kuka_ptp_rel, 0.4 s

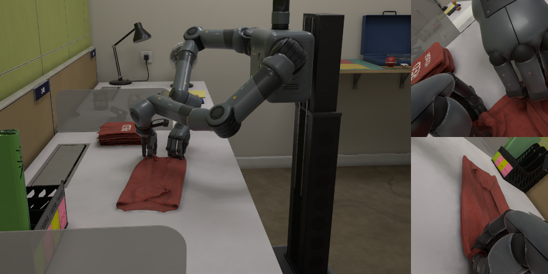R joints 78 61 -108 116 -148 19 -125, 414 -52 767, 5 7 -100, 56 82 8, 0, tips 18 47 117, 25 60 123, 6 62 123, -14 62 121. L joints 44 18 -50 81 69 -70 -47, 529 -63 769, 1 5 -100, 14 99 5, 24, tips 17 -26 123, 25 -66 125, 6 -67 124, -14 -66 121. Torso joints 633. Base. Camera 542 1663 1364, -13 -95 -29, -99 13 0

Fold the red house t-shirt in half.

R: PTP_REL {A1 0.23, A2 -0.44, A3 0.00, A4 -0.32, A5 0.32, A6 0.04, A7 0.02}
R: SET_thumb({thumb_x 0.2, thumb_y 3.4, thumb_z -0.7})
R: SET_index({index_x -0.1, index_y -2.9, index_z -0.6})
R: SET_middle({middle_x 0.0, middle_y -1.7, middle_z 0.0})
R: SET_ring({ring_x 0.4, ring_y -2.1, ring_z 0.1})
L: PTP_REL {A1 -0.12, A2 0.33, A3 0.18, A4 0.18, A5 0.17, A6 -0.14, A7 -0.22}
L: GRIP(14.3)
L: SET_thumb({thumb_x -0.1, thumb_y -3.8, thumb_z 0.6})
L: SET_index({index_x -0.5, index_y 5.1, index_z 0.0})
L: SET_middle({middle_x 0.0, middle_y 4.7, middle_z 0.1})
L: SET_ring({ring_x 0.4, ring_y 4.9, ring_z 0.0})
